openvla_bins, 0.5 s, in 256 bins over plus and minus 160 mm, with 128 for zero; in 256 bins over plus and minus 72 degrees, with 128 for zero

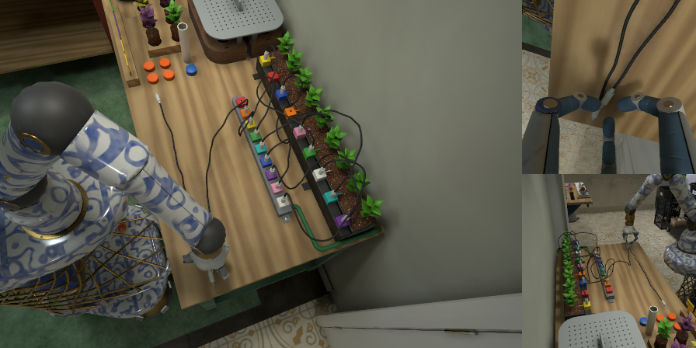R -130 224 866, -10 42 90, 98 -11 16, 26, tips 0 -21 133, 18 11 133, -18 10 133. Base. Camera 929, 9 -41 -90

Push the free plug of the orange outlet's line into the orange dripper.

128 126 144 128 128 128 47 128 128 128 128 128 128 128 128 128 128 128 128
